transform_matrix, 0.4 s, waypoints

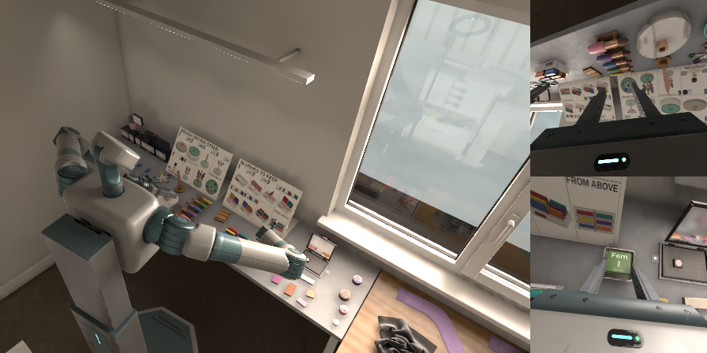R 627 -408 50, 56 -6 -82, -12 -99 0, 57. L 529 189 184, 68 -35 -64, 35 93 -14, 60. Base. Camera -531 -797 1560, 69 30 -65, 47 -88 9
right matrix: 0.818 -0.117 0.563 0.627 -0.098 -0.993 -0.064 -0.408 0.567 -0.003 -0.824 0.050; gripper: 0.057
left matrix: -0.645 0.354 0.678 0.529 0.136 0.925 -0.354 0.189 -0.752 -0.136 -0.644 0.184; gripper: 0.060
base: 0.000 0.000 0.000

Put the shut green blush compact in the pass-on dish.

right matrix: 0.818 -0.117 0.564 0.627 -0.098 -0.993 -0.064 -0.408 0.567 -0.003 -0.824 0.038; gripper: 0.047
left matrix: -0.641 0.354 0.681 0.529 0.131 0.925 -0.357 0.189 -0.756 -0.140 -0.639 0.184
base: 0.000 0.001 0.000
